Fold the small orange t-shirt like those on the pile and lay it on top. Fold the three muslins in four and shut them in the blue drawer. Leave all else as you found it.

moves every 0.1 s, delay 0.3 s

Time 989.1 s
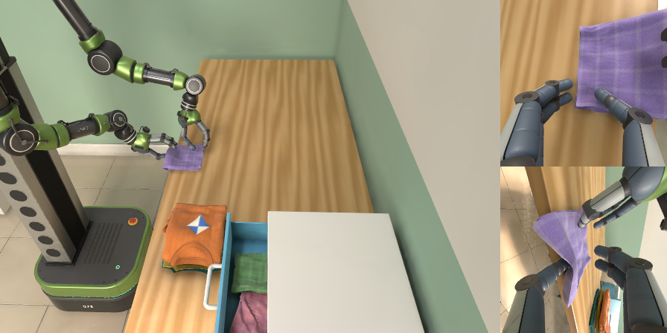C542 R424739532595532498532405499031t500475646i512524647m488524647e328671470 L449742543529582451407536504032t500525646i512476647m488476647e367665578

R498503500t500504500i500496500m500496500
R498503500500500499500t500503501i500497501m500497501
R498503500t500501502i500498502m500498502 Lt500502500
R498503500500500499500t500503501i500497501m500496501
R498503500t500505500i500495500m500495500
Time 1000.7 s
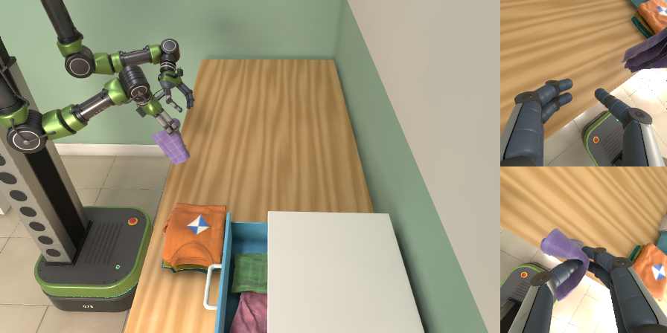C542 R432701513547588499553470421000t500492646i512505647m488505647e337671474 L436713569546573449436487424032t500525646i512476647m488476647e339671584

R496494482508519508500 L492498491496496506500
R495495483507519507500 L491497490496496506500
R495495483507520507500 L491498490496495507500
R496496483507520507500 L491498490496495507500
R496496483506520507500 L491498490495495507500
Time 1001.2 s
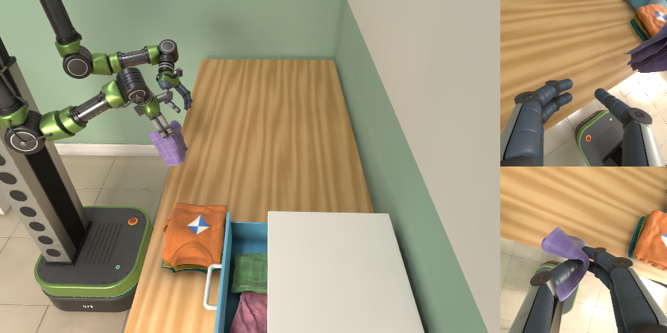C542 R431698506535594497531485406000t500492646i512505647m488505647e337671473 L433713567544573448440480422032t500525646i512476647m488476647e337671583

R496497483505520506500 L491497490495495506500
R496497483504521505500 L491498490495495506500
R496497483503522504500 L491498490496495507500
R496497484502522503500 L491498490496495507500
R496497484502522503500 L491497490496495507500
